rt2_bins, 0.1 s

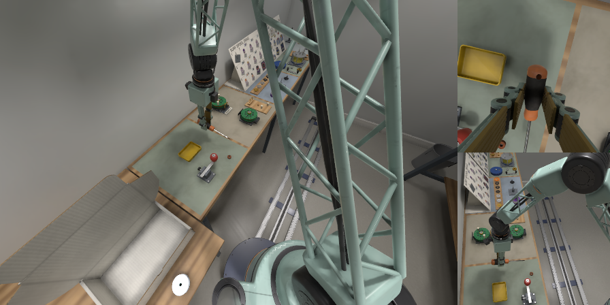R 652 413 122, 1 8 -100, 94 -35 -2, 32. Base. Camera 51 218 725, 57 7 -82, 12 -99 0

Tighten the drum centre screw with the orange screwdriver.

0 133 123 140 140 126 130 240 128 128 128
